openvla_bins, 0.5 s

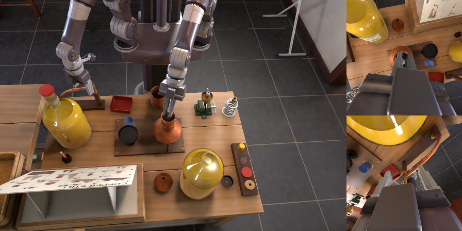R -408 -125 1104, -6 51 86, -87 -45 21, 74. L -21 -13 969, -20 86 47, -95 -28 12, 13. Base. Camera 1813, 6 -51 -86

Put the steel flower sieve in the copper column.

128 128 128 128 128 128 200 127 133 137 128 128 128 22 128 128 128
